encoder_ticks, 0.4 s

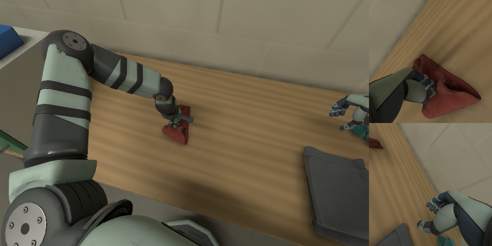R joints 147 29 16 97 12 -20 -45, 575 -236 253, -1 0 -100, 90 43 -1, 36, tips 13 15 104, 18 63 106, 3 63 105, -11 64 102. L joints 115 38 36 108 44 13 -12, 481 247 36, -26 -7 -96, -93 -24 27, 0, tips 12 -40 102, 18 -46 105, 5 -45 105, -11 -41 102. Torso joints 729. Base. Head 26 54. Camera 120 32 652, 52 25 -82, 43 -90 0
3720,2378,2228,3151,2189,1817,1538,36,13,15,104,18,63,106,3,63,105,-11,64,102,3360,2475,2461,3282,2550,2197,1916,0,12,-40,102,18,-46,105,5,-45,105,-11,-41,102,729,0,0,2048,2341,2668

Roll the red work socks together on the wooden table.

3720,2378,2228,3151,2189,1817,1538,36,13,15,104,18,63,105,3,63,105,-10,64,102,3355,2475,2455,3288,2533,2242,1905,0,17,-68,83,16,-25,94,4,-36,100,-11,-41,102,729,0,0,2048,2340,2668
